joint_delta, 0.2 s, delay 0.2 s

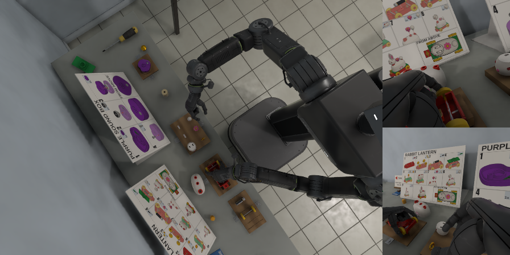R joints -24 46 21 107 99 -62 -4, 381 -316 927, -10 74 -67, 99 13 -1, 16, tips 13 19 104, 13 59 105, 5 36 62, -8 34 56, -18 33 50. L joints 12 3 -48 88 -8 -49 63, 459 -97 787, 6 -44 -90, -100 0 -6, 46, tips 12 1 105, 13 -76 105, 5 -38 53, -9 -36 47, -18 -35 43. Torso joints 782. Base. Camera 506 -223 2058, -5 -7 -100, -82 57 1

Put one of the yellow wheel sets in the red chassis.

R501498495505495504505500t500500500i500500500m500501500r500501500l500499500 L499500501492498511502485t501481500i501517500m500500500r500501500l500500500 B500500500
